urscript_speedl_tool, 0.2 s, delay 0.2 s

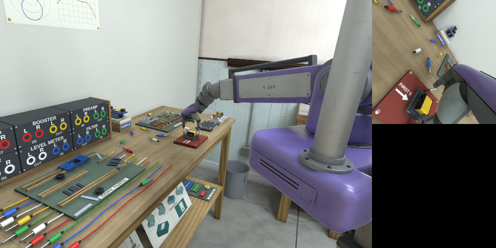R 42 385 1099, 14 96 25, -89 1 46, 36, tips 15 10 122, 16 85 123, 7 36 87, -8 32 78, -18 32 70. Base. Camera 466, 2 32 95, 100 -5 0

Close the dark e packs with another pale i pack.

speedl(in_tool([0.000, 0.000, 0.000, 0.00, 0.00, 0.00]), a=5)
rq_move(87)
set_thumb([-0.003, -0.036, -0.001])
set_index([-0.002, 0.030, -0.010])
set_middle([0.000, 0.000, 0.000])
set_ring([0.000, 0.000, 0.000])
set_little([0.000, 0.000, 0.000])
set_base([0.000, 0.000, 0.00])
